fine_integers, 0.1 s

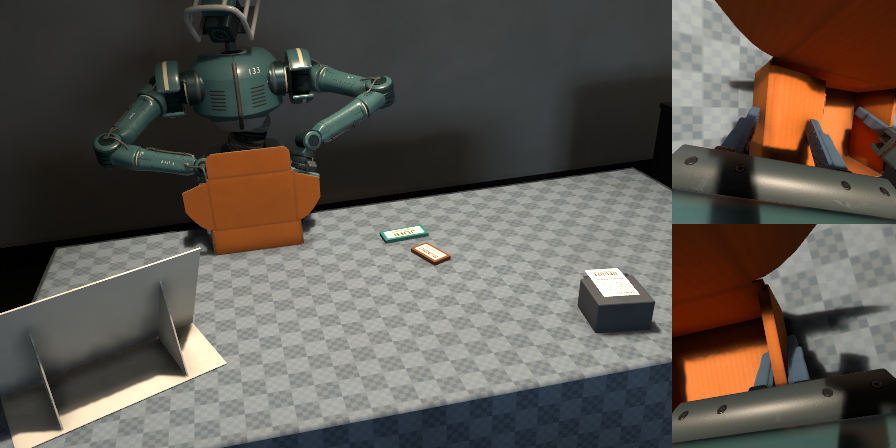R 501 -125 26, 48 -2 -88, -3 -100 0, 10. L 491 102 82, 33 -36 -87, -15 -93 33, 60. Base. Camera 2188 -44 853, -89 14 -44, 19 98 -6
50081,-12502,2577,30368,-444,7701,969,49086,10195,8249,27306,-1204,5098,5968,0,0,0

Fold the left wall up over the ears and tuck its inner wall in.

50458,-12384,685,30387,-357,7956,861,49543,10099,7676,28298,-948,5636,5957,4,3,0
